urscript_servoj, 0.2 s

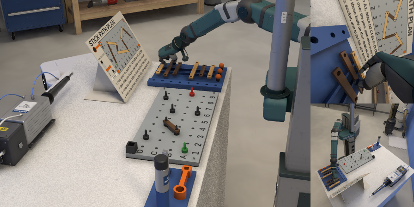R joints -56 74 51 8 -45, 520 649 950, 51 0 -86, 0 100 0, 11, tips 15 28 125, 16 66 125, 6 43 74. Torso joints 768. Base. Camera -1280 212 1774, 84 24 -49, 25 -97 -4
servoj([-0.9704, 1.2933, 0.8856, 0.1476, -0.7848])
rq_move(225)
set_thumb([0.015, 0.028, 0.125])
set_index([0.016, 0.066, 0.125])
set_middle([0.006, 0.043, 0.074])
set_torso([0.768])
set_base([0.000, 0.000, 0.0000])

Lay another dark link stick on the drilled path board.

servoj([-0.9713, 1.3199, 0.8744, 0.1310, -0.7844])
set_thumb([0.015, 0.028, 0.124])
set_index([0.015, 0.066, 0.125])
set_middle([0.007, 0.044, 0.074])
set_base([0.000, 0.000, -0.0004])
